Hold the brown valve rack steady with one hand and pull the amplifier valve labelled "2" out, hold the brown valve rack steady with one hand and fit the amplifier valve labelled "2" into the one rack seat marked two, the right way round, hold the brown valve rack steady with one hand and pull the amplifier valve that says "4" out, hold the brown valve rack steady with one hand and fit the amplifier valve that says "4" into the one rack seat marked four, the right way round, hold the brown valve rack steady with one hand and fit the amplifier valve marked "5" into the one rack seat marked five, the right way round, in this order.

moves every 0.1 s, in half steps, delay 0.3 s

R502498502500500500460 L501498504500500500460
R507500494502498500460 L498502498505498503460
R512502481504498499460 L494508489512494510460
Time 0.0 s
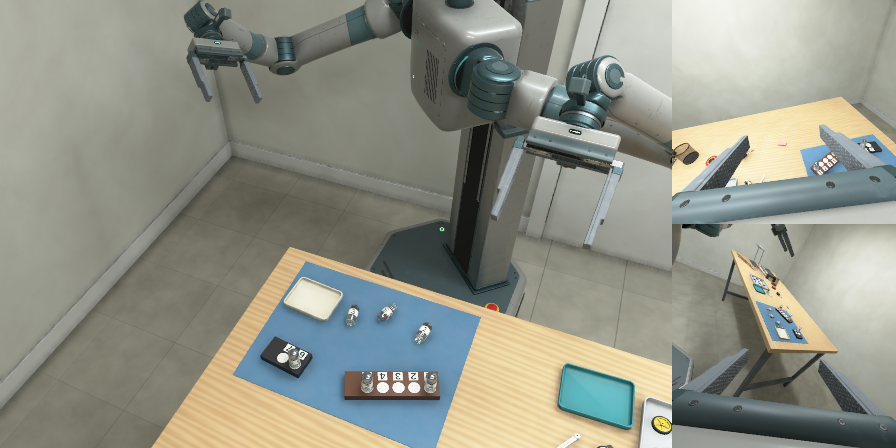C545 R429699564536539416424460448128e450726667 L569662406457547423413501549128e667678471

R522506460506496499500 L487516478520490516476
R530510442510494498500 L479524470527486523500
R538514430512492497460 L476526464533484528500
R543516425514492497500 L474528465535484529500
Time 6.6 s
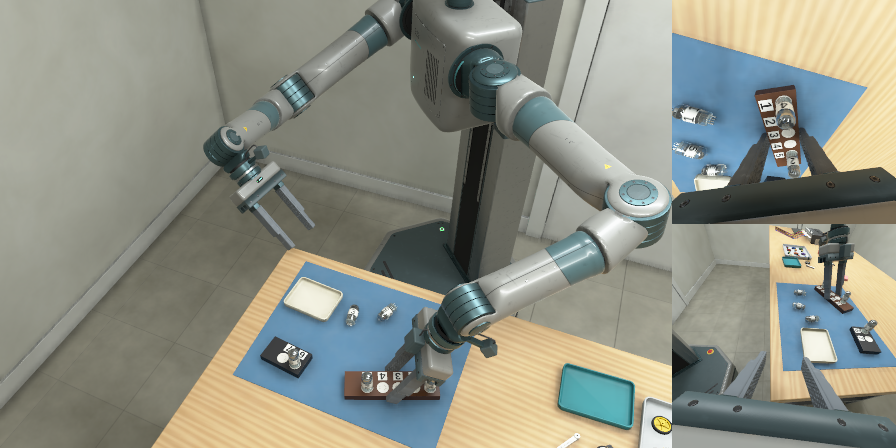C545 R470742485561567457442500418065e461714591 L515757399455589501497500400054e621679434

L500474502
L501452504
L500434508
L498432519498504500500
L488446539500508500500
L481464563500514500500
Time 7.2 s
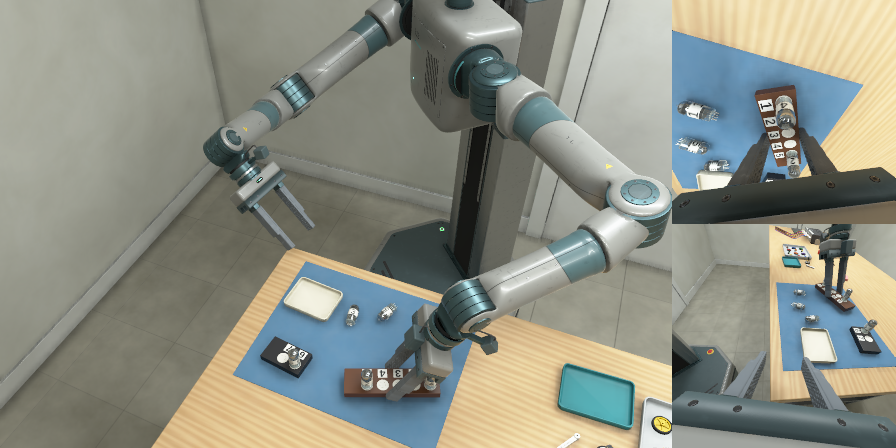C545 R470742485561567457442500418065e461714591 L515752399455589502497500400054e622678435

L472482588500520500500
L466490608500526502500e488506492
L464494618500528502500e484506493
L463494623500528502500e476506491
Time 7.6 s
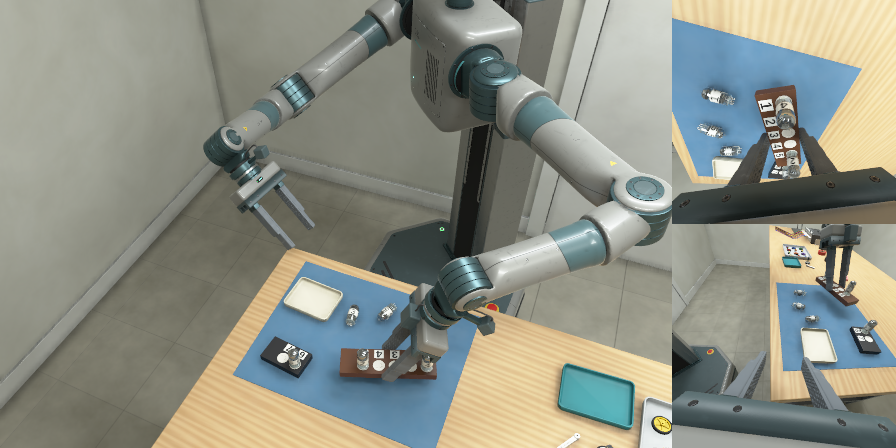C545 R470742485561567457442500418065e461714591 L512745407455589504490500400054e622678435

L463496623500528500500e468504486
L463496623502528500500e462506486
L463496621502530500500
L463496621502528500500
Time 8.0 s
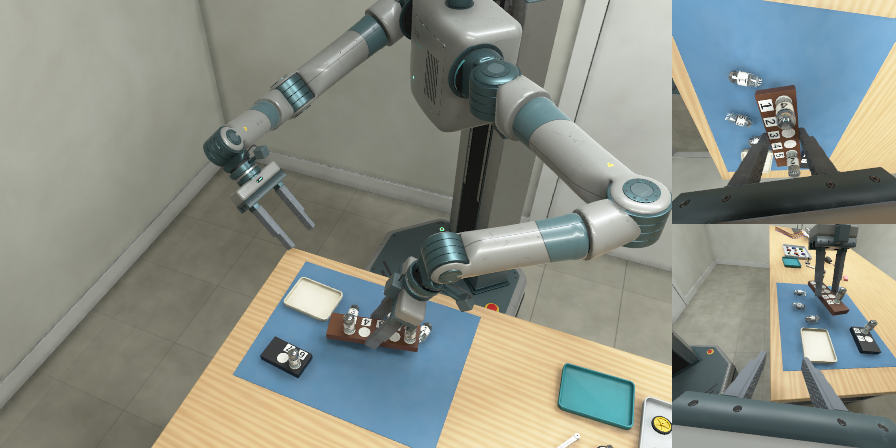C545 R470742485561567457442500418065e461714591 L506745427456589511475499403054e619678434

L463496623500528500500
L465496622500528500500
L465496620500528502500
L468498616502528502500
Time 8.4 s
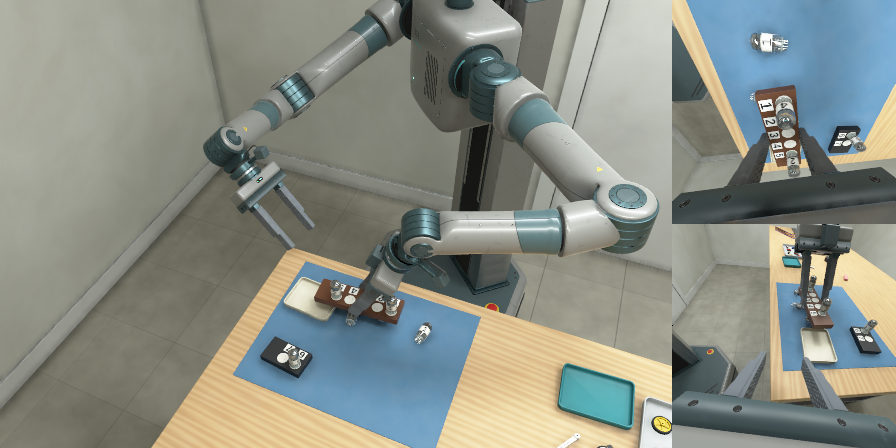C545 R470742485561567457442500418065e461714591 L499745447459589518460500409054e612679431

L475508591502522502500
L483520563500516500500
L491532535
L496538519
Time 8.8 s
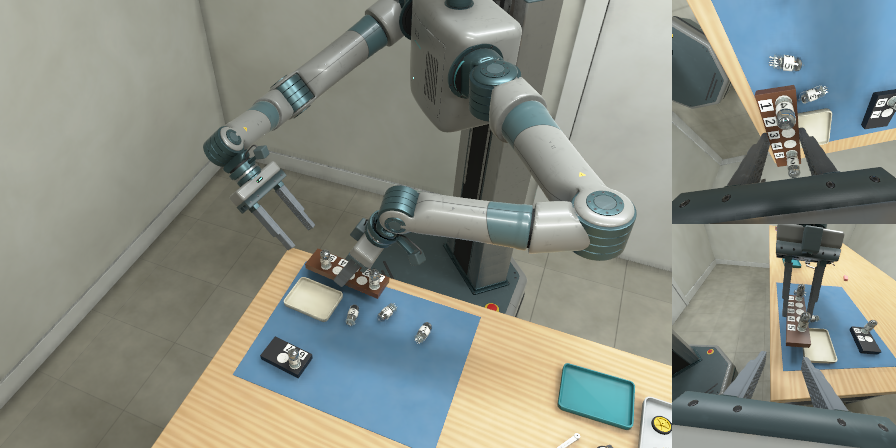C545 R470742485561567457442500418065e461714591 L494746465462589524446500416054e602680429

L500530510
L501516506
hold
hold
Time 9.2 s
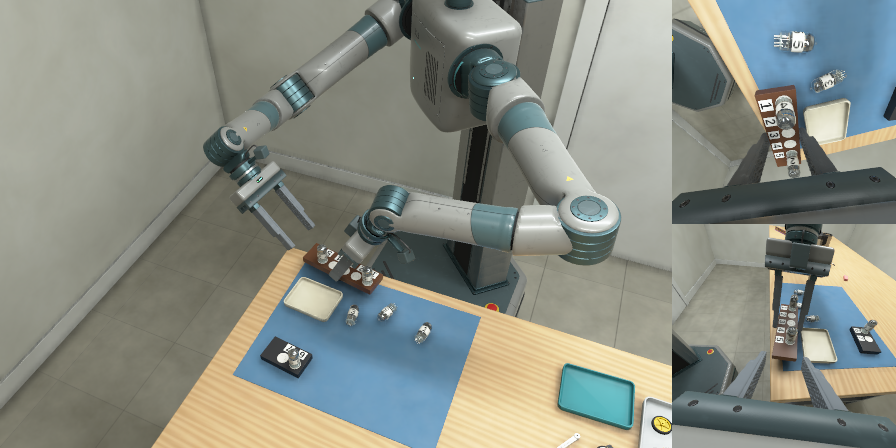C545 R470742485561567457442500418065e461714591 L492752469463589526443500418054e598682428

hold
L502506502
L502516502
L502524502
L502522502
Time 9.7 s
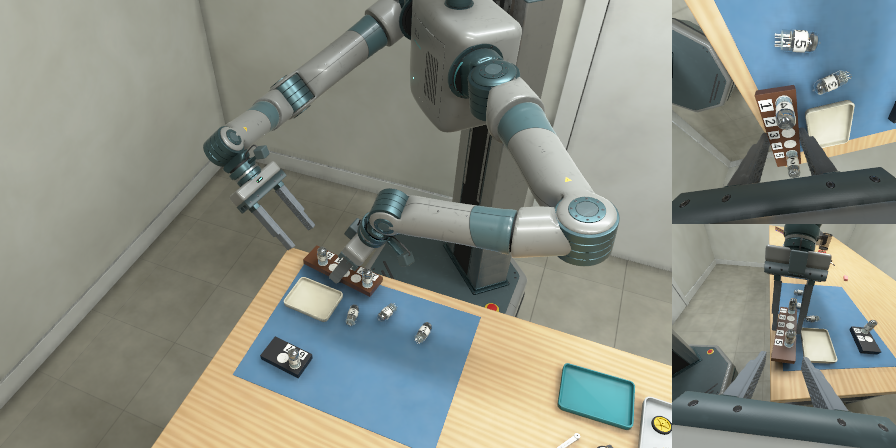C545 R470742485561567457442500418065e461714591 L492753470463589526443500418054e598682428

L500514502
hold
hold
R504498501 L503498503500500500510
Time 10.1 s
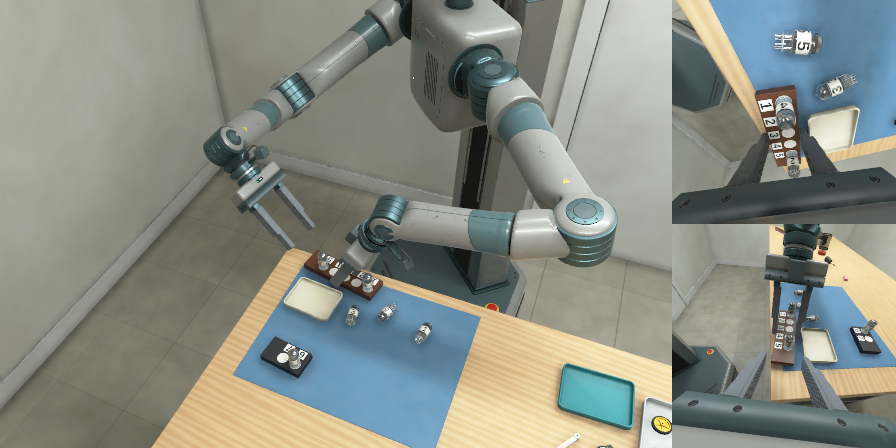C545 R470742485561567457442500418065e461714591 L492757469463589526443500418054e598683428

R513508495 L503498503500500500508
R528518486 L502494502
R542534475 L500472502
R548544469 L500446502
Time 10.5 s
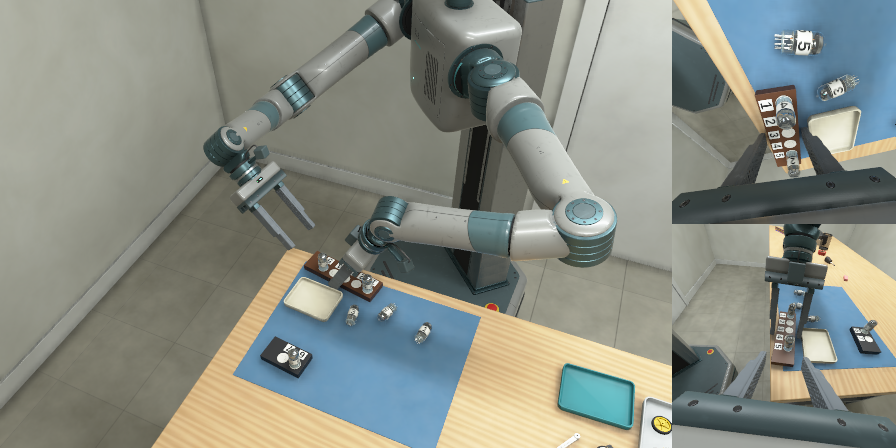C545 R470742485561567457442500418065e461714591 L492757470463589526443500418062e598683428

R540552477500498500500 L497434505500502498500
R524552487 L490436508497506497500
R510544498e514512489 L466446522492514490500e424490490
R502536502e517518492 L442452533486522485471
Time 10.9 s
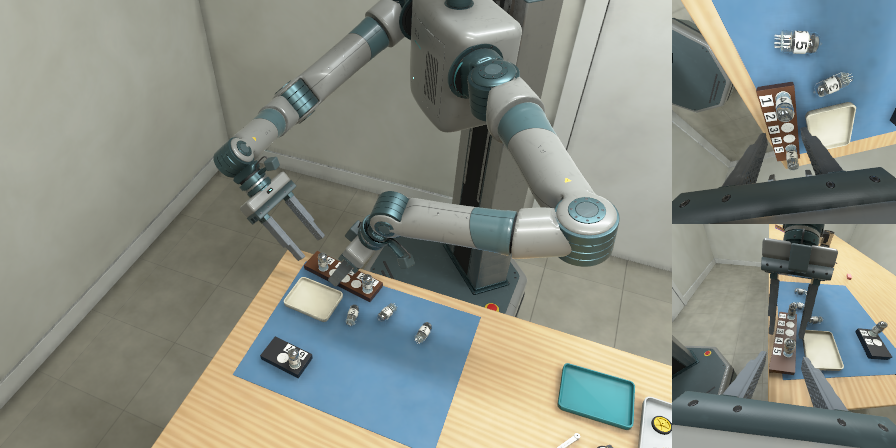C545 R477749480561567458443500418065e465718588 L492751469463589526443500418062e598682428

R500520502e515514495 L434460535484526481500
Re511506494 L443468531486522483500
L467480519492514490500
R505498503
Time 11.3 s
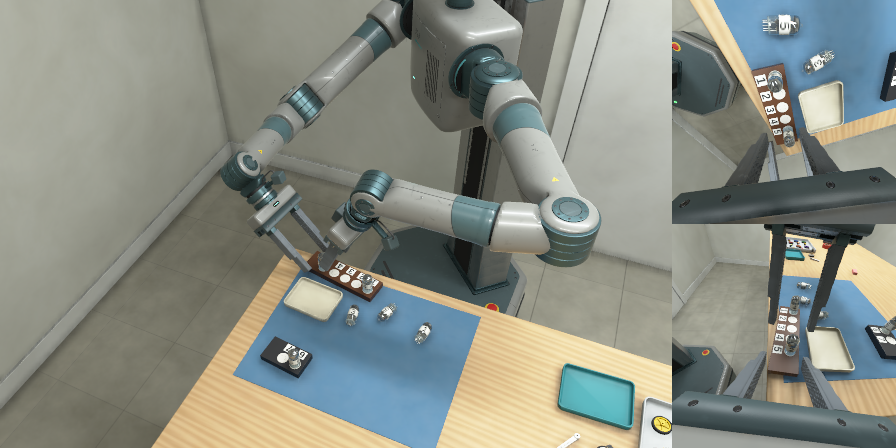C545 R478756479561567458443500418065e468721587 L485743473472593524435500424032e583680427

hold
R503498503500500500477
hold
hold
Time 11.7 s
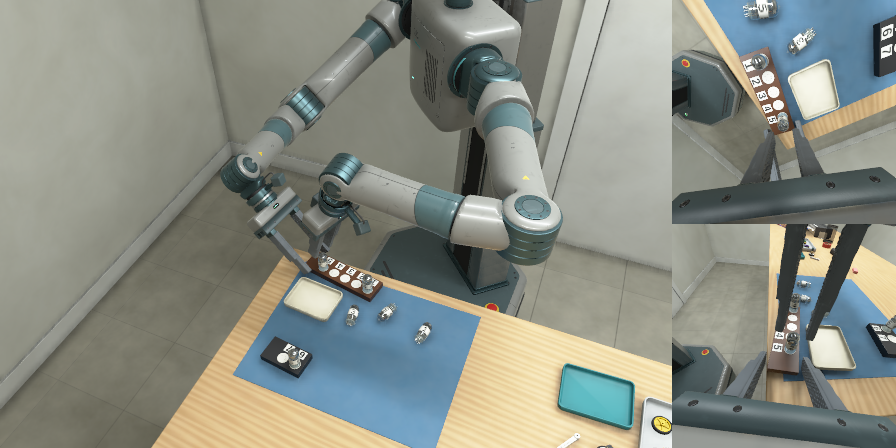C545 R478756479561567458443500418065e468721587 L481741475478595522430500429033e573679427

hold
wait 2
L502522502498500500500
L504544499
L504556499
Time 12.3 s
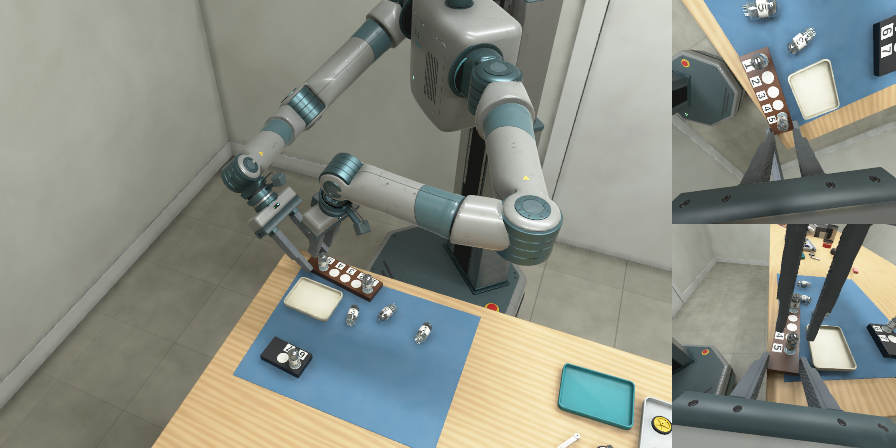C545 R478756479561567458443500418054e468721587 L480741476478595522430500429033e573679427

L504548499
L502530502
hold
hold
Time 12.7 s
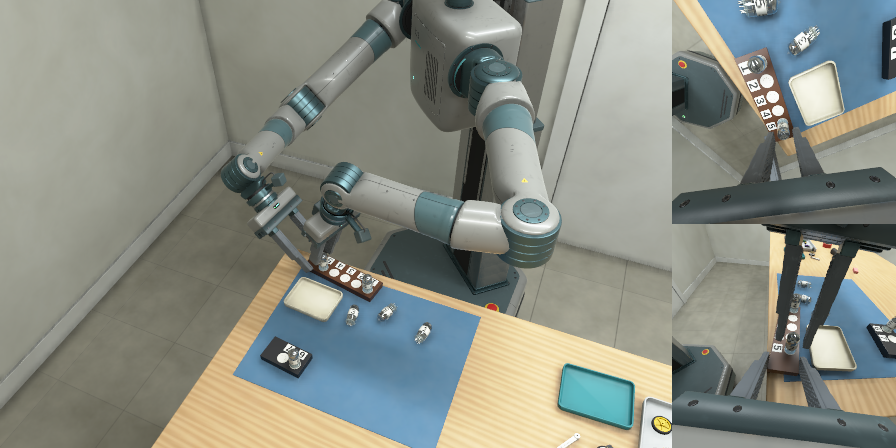C545 R478756479561567458443500418054e468721587 L481748475478595522430500429033e573681427

hold
L500498502500500500482
hold
hold
hold
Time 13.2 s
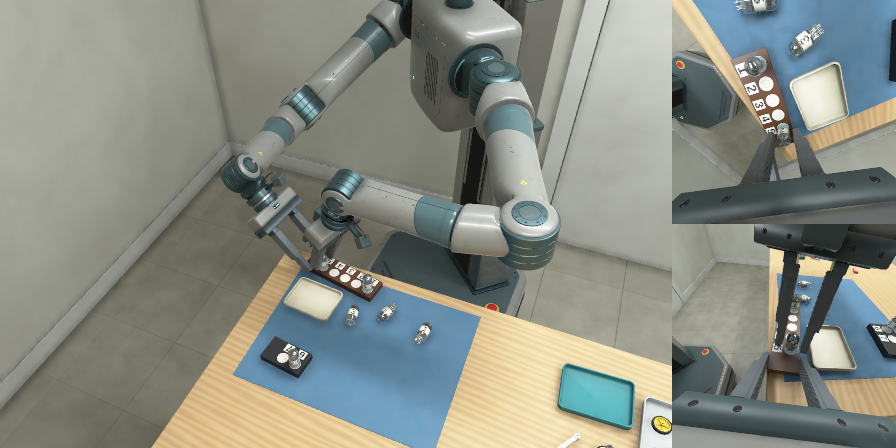C545 R478756479561567458443500418054e468721587 L481750475478595522430500429025e574682427

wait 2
L501492504
L501484504
L501472504
L502462502
L506456501
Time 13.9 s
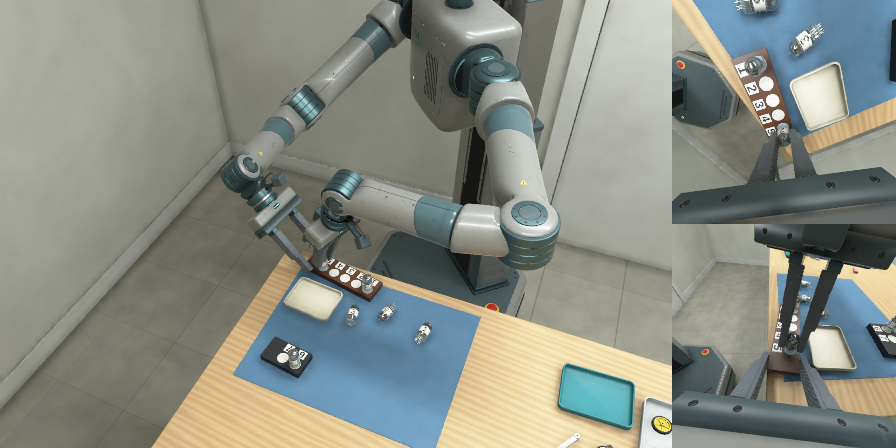C545 R478756479561567458443500418054e468721587 L481750475478595522430500429021e573682427

L515460493
L536470478
L561480460
L579490448
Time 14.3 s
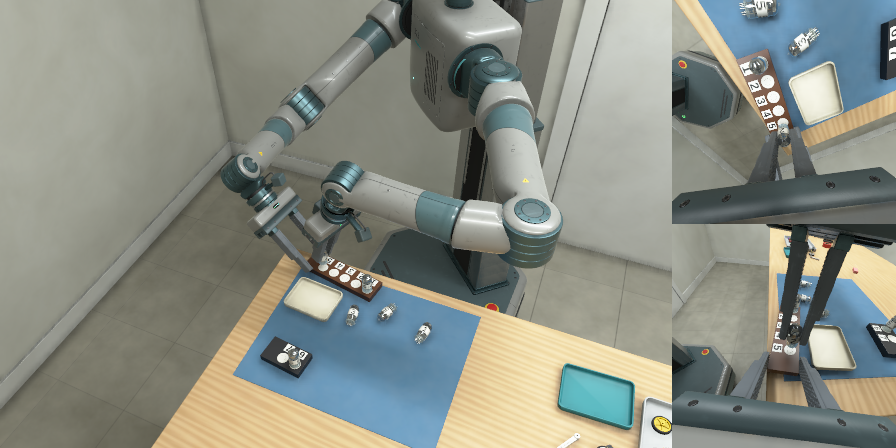C545 R478756479561567458443500418054e468721587 L481744475478595522430500428021e575680427

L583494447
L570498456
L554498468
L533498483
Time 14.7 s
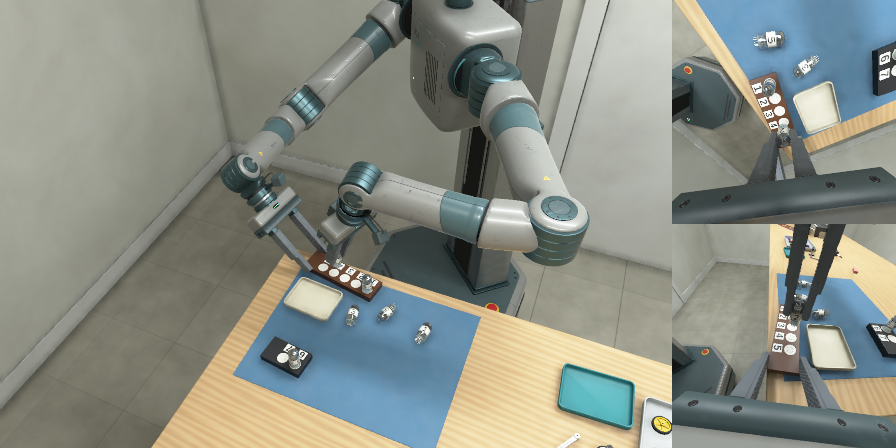C545 R478756479561567458443500418054e468721587 L492742467477595522430500428021e589680427

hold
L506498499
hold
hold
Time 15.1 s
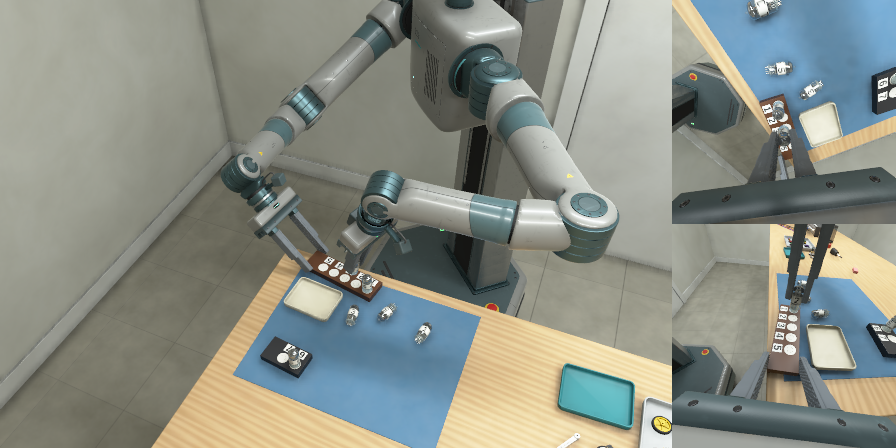C545 R478756479561567458443500418054e468721587 L499742463478595522430500429021e597679428

hold
L502498500492500493500
L502498500485500487500
L502498500482500481500
L500498502482498481500
L502498502487498486500
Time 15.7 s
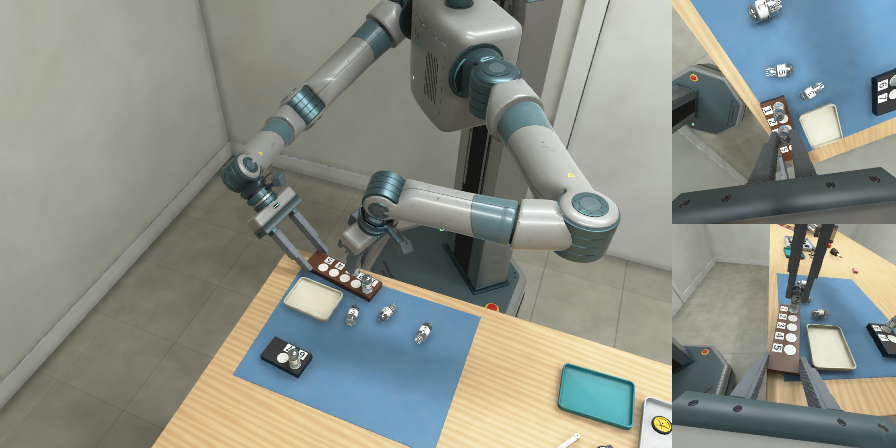C545 R478756479561567458443500418054e468721587 L499742462479596520430500429021e595679427

hold
hold
hold
hold
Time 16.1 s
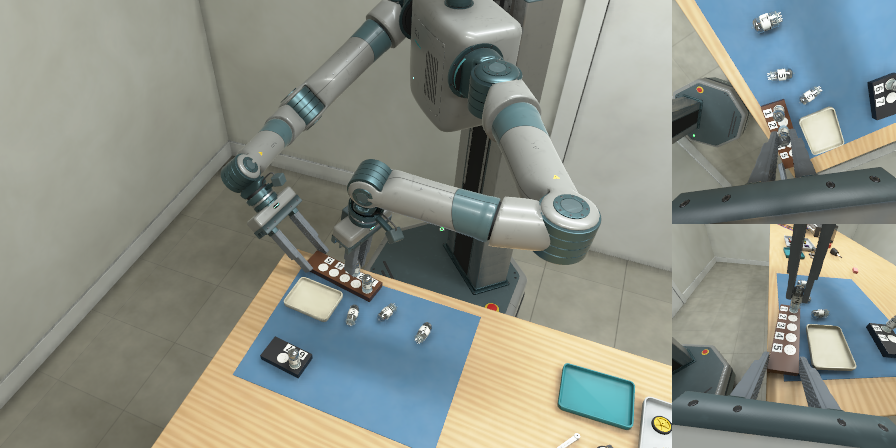C545 R478756479561567458443500418054e468721587 L499742462488599510431500428021e587679427

L500512502
L500526502502502500509
L500534502
L500532502
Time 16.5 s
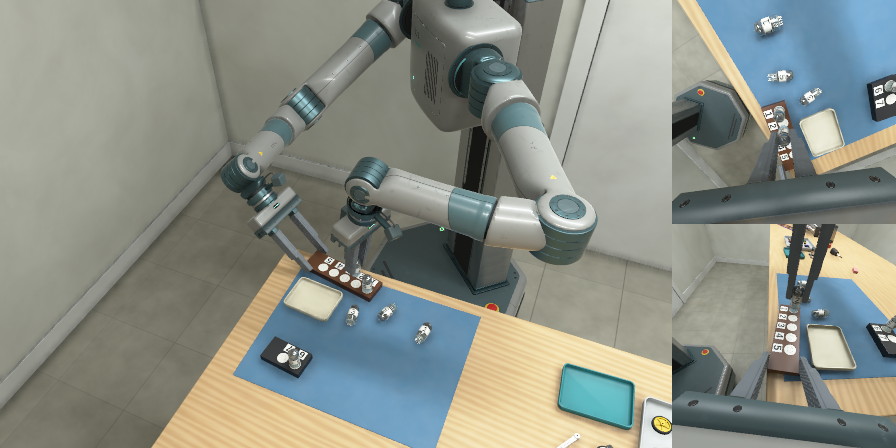C545 R478756479561567458443500418054e468721587 L499742462489599510431500428021e587679427

L500526502
L500520502
L500512502
L500508502498500502504
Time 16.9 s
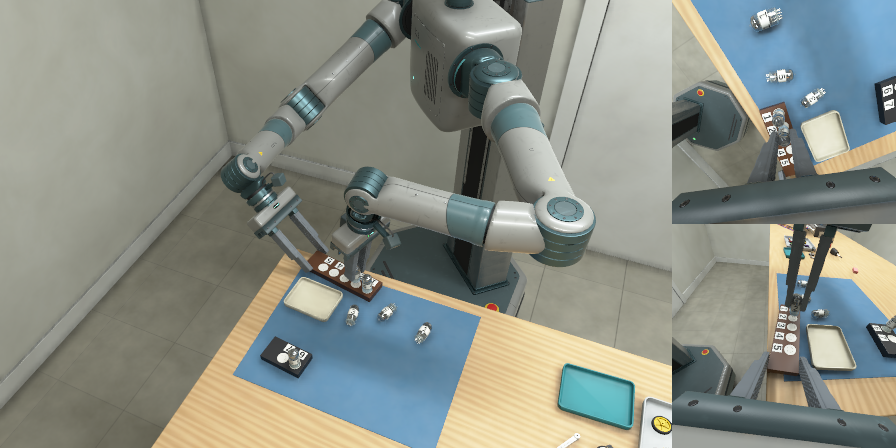C545 R478756479561567458443500418054e468721587 L499748462489599511430501429021e587681427

L500506502
L500506502
L500508502
L500510502
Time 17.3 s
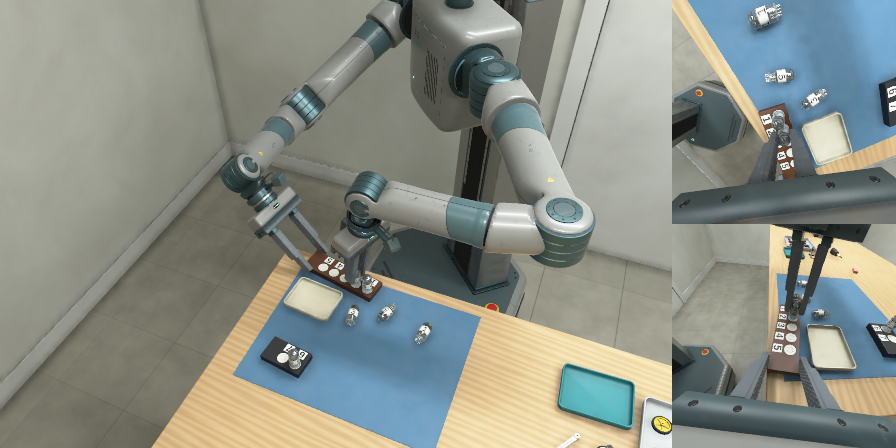C545 R478756479561567458443500418054e468721587 L499750462489599511430500429021e587681427

hold
hold
hold
L500500502
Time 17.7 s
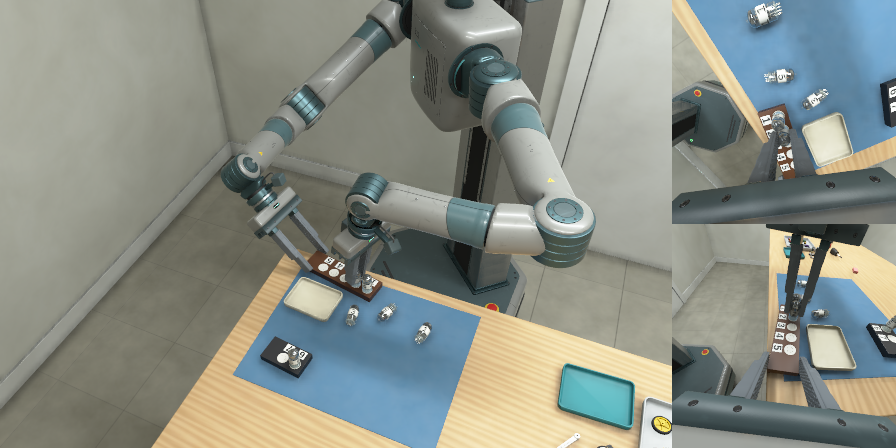C545 R478756479561567458443500418054e468721586 L499751462489599511430500429021e587681427

L500498502
L500496502
hold
hold
L500498502
R502498502500500500510 L500500502500500500512
R502498502500500500508 L500502502
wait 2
R505496503 L503492503
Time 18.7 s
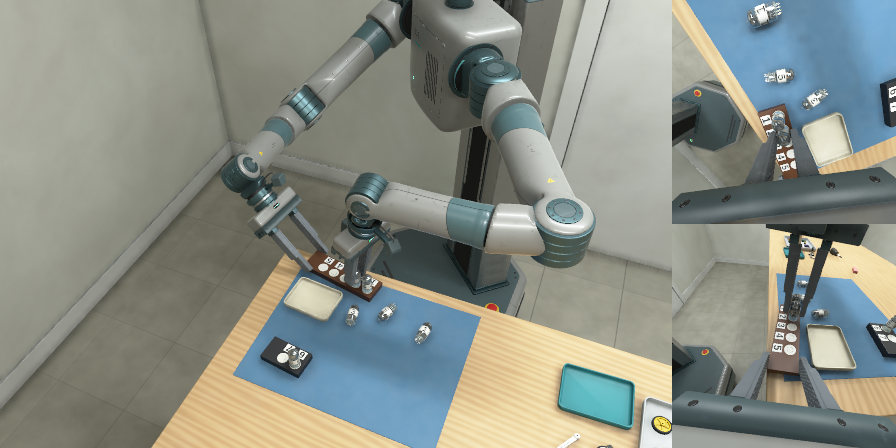C545 R478756479561567458443500418063e468721587 L499751462489599511430500429033e587681427

R515496495 L503466503
R528496486498502500500 L502440502e498484498
R535498480 L504432501500500502500e502482500
R533500483 L508440498505498505500
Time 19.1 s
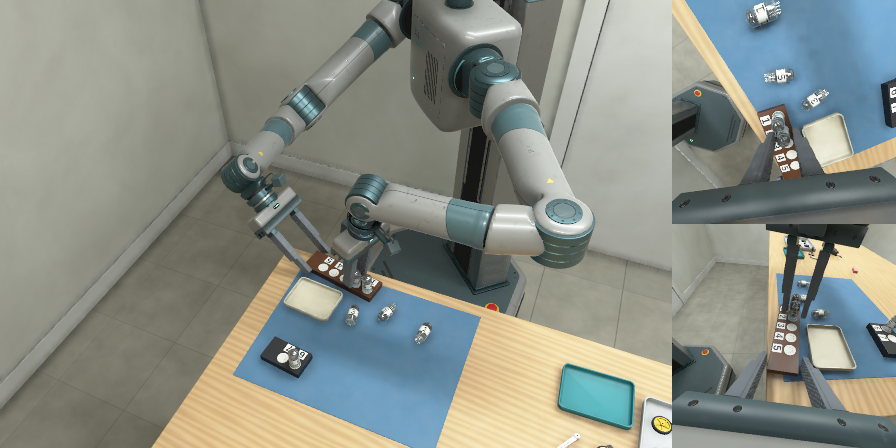C545 R479756479561567458443500418062e468721586 L499750462489599511430500429033e587681427

R522500489 L522462489513498514500
L534480478521498522500
L538496475521498522500
R504498501500500500480 L529508481518500519500
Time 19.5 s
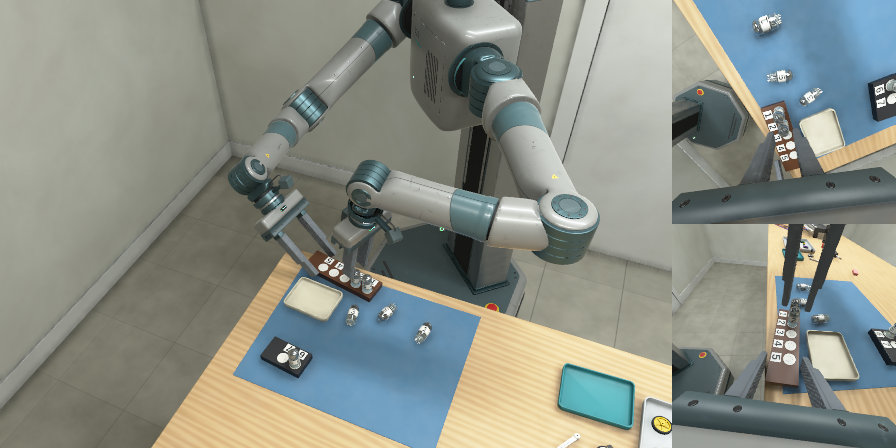C545 R483756476561567457442500418062e470722585 L500741462487598512430500428033e591679427

L517534492
L507560496505500505500
L504566499
L504554499
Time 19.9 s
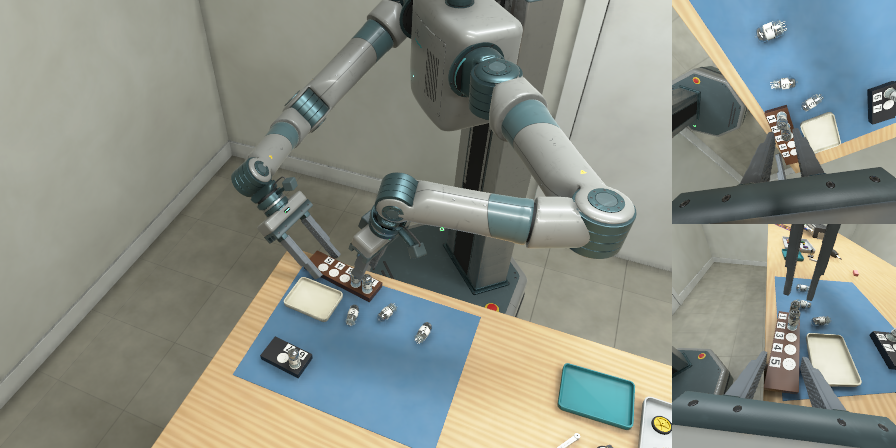C545 R484756475561567457442500418053e471722584 L505741458476594523431500428033e606678430

L502532502
L502514502500500502482
R501500504
R501502504 L500498502
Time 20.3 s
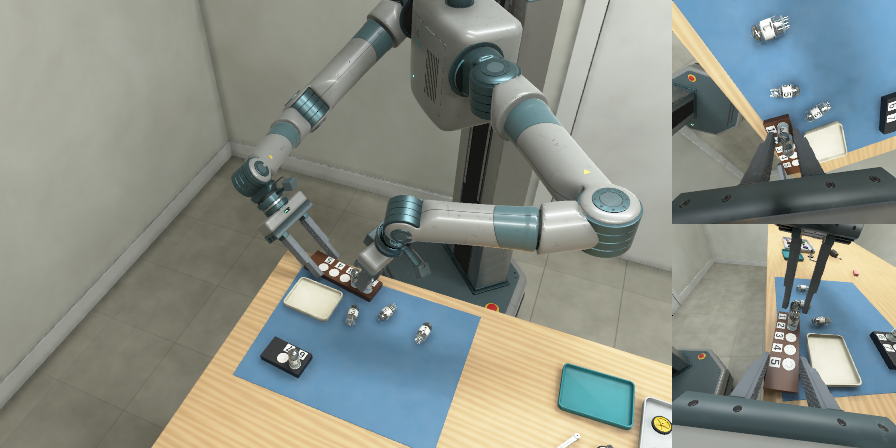C545 R484756475561567457442500418054e471722584 L506751457475594525431500428033e607679430

hold
hold
L500490502
L500482502
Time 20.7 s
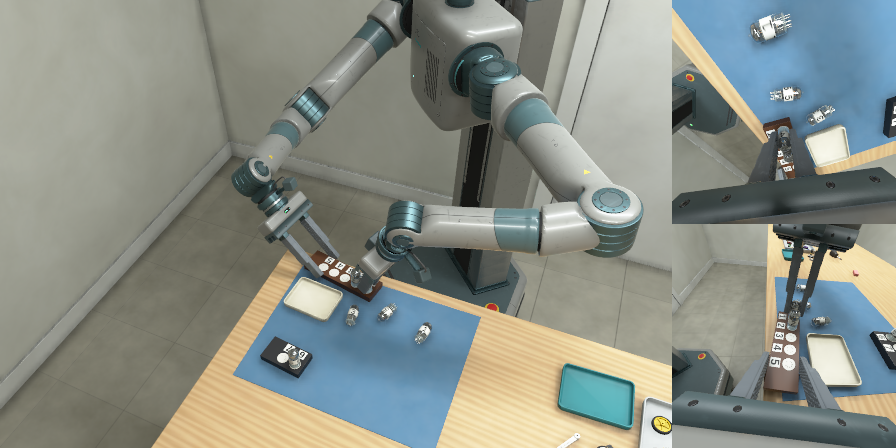C545 R484756475561567457442500418054e471722584 L506752457474593525431500428021e607679430

L500466502
R501504504 L500450502
L501428504
L499418506
L490428510
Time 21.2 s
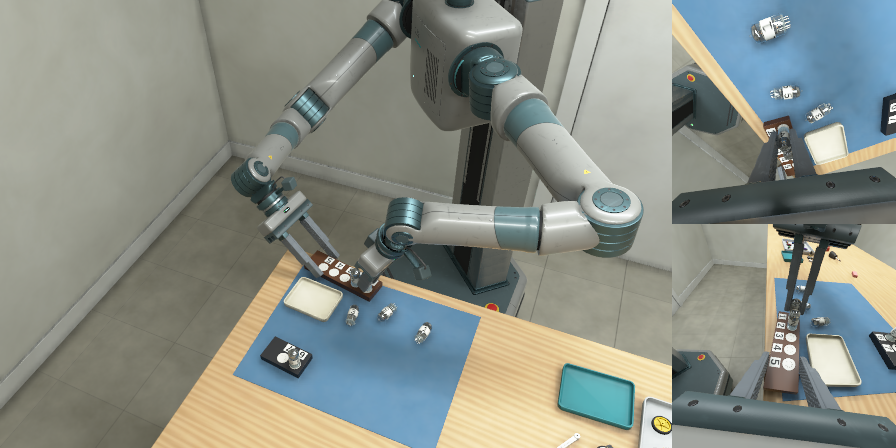C545 R484756475561567457442500418054e471722584 L506748457474593525431500428021e608679430

L478452519
L451476537
L428490553
L417498561
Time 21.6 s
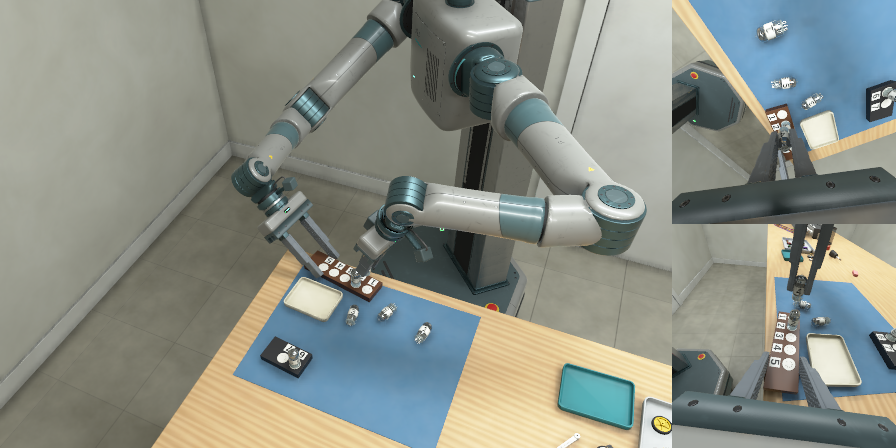C545 R484756475561567457442500418054e471722584 L504736458474593525431500428021e606678430

Re501498496 L422502556e403500488
L444512543
L465520526
L485534514
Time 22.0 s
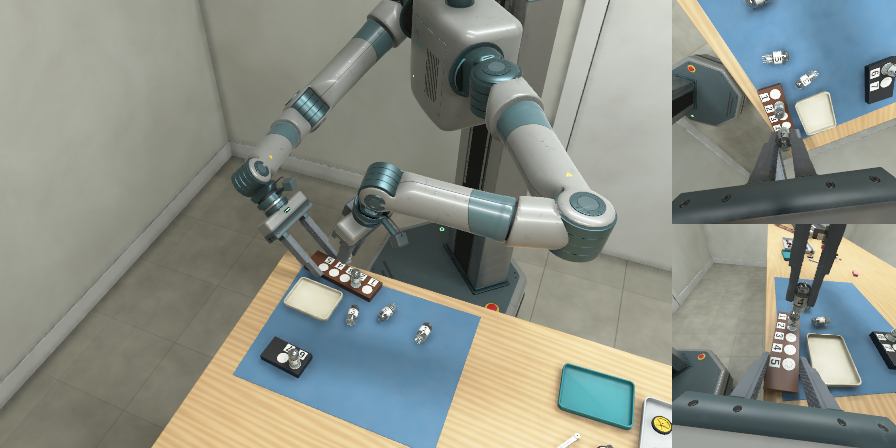C545 R484756475561567457442500418054e471722584 L492736467475593525431501428021e591679427

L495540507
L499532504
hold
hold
